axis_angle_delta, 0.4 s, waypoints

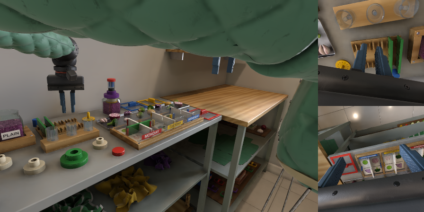R 410 -59 1109, 0 0 -100, 0 100 0, 110. L 777 358 942, -1 1 -100, 38 93 1, 18. Base. Camera 112 603 1164, 65 -71 -29, -72 -69 6

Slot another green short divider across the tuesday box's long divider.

right position: 0.0 0.0 0.0
left position: 4.1 4.2 -1.4; rotation: -0.01 -0.02 1.00 16.1
base: 0.0 0.0 0.0
